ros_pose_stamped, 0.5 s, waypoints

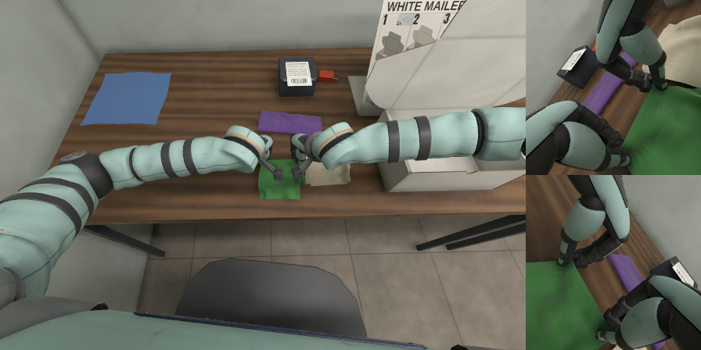R 465 -47 42, -1 0 -100, 89 45 -1, 0, tips 13 33 105, 18 43 106, 3 41 106. L 454 41 42, -1 0 -100, -97 23 0, 0, tips 13 -33 106, 18 -44 105, 3 -43 107. Base. Head 6 54. Camera 132 7 564, 47 6 -88, 10 -100 -1
right_pose: {position: {x: 0.4653, y: -0.0466, z: 0.0420}, orientation: {x: -0.523, y: -0.853, z: 0.001, w: 0.003}}
right_gripper: {position: 0.0000}
right_thumb: {thumb_x: 0.0130, thumb_y: 0.0332, thumb_z: 0.1049}
right_index: {index_x: 0.0178, index_y: 0.0433, index_z: 0.1058}
right_middle: {middle_x: 0.0033, middle_y: 0.0406, middle_z: 0.1059}
left_pose: {position: {x: 0.4536, y: 0.0409, z: 0.0421}, orientation: {x: 0.621, y: -0.784, z: -0.001, w: 0.002}}
left_gripper: {position: 0.0000}
left_thumb: {thumb_x: 0.0130, thumb_y: -0.0327, thumb_z: 0.1057}
left_index: {index_x: 0.0177, index_y: -0.0445, index_z: 0.1052}
left_middle: {middle_x: 0.0035, middle_y: -0.0428, middle_z: 0.1067}
base: {forward: 0.0000, left: 0.0000, turn_left: 0.000}
head: {pan: 0.098, tilt: 0.949}

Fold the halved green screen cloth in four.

right_pose: {position: {x: 0.4926, y: -0.0436, z: 0.0211}, orientation: {x: -0.523, y: -0.852, z: 0.000, w: 0.002}}
right_thumb: {thumb_x: 0.0178, thumb_y: 0.0694, thumb_z: 0.0831}
right_index: {index_x: 0.0149, index_y: 0.0184, index_z: 0.0920}
right_middle: {middle_x: 0.0047, middle_y: 0.0272, middle_z: 0.0977}
left_pose: {position: {x: 0.4815, y: 0.0448, z: 0.0219}, orientation: {x: 0.621, y: -0.784, z: 0.000, w: 0.001}}
left_thumb: {thumb_x: 0.0177, thumb_y: -0.0720, thumb_z: 0.0827}
left_index: {index_x: 0.0154, index_y: -0.0225, index_z: 0.0930}
left_middle: {middle_x: 0.0045, middle_y: -0.0273, middle_z: 0.0979}
base: {forward: -0.0001, left: 0.0001, turn_left: 0.000}
